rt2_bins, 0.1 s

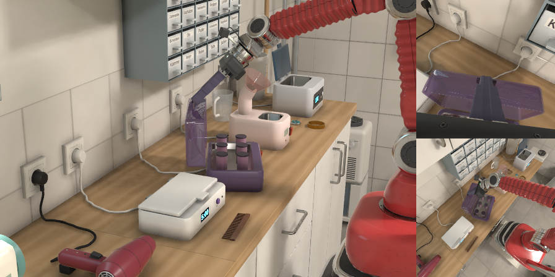R 645 74 1101, 62 31 -72, 42 -91 -3, 0. Camera -85 1697 1592, 37 -87 -33, -92 -40 1

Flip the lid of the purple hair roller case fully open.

0 129 129 127 128 128 128 255
